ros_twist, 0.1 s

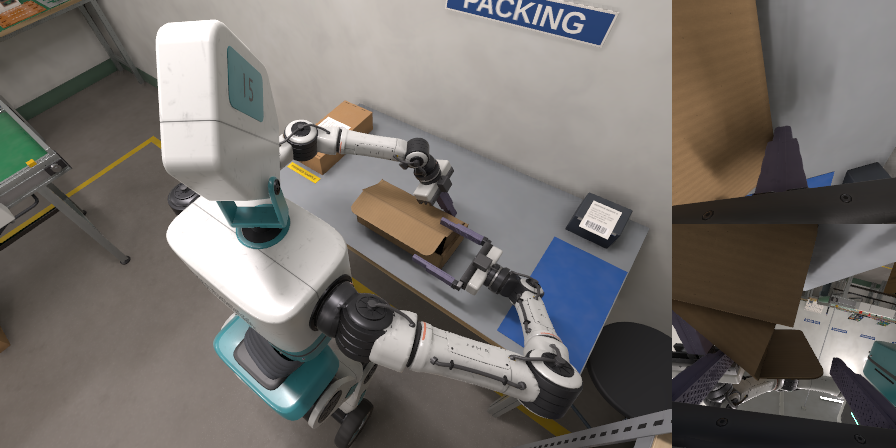R 409 -192 136, 3 100 1, -100 3 -9, 126. L 565 -177 78, 19 -42 -89, 98 5 19, 0. Base. Camera -110 -385 976, 40 43 -81, 62 -78 -10

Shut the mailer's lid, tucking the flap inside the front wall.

right_twist: {linear: {x: 0.000, y: 0.000, z: 0.000}, angular: {x: 0.00, y: 0.00, z: 0.00}}
right_gripper: {position: 0.126}
left_twist: {linear: {x: 0.000, y: 0.000, z: 0.000}, angular: {x: 0.00, y: 0.00, z: 0.00}}
left_gripper: {position: 0.000}
cmd_vel: {linear: {x: 0.000, y: 0.000}, angular: {z: 0.00}}
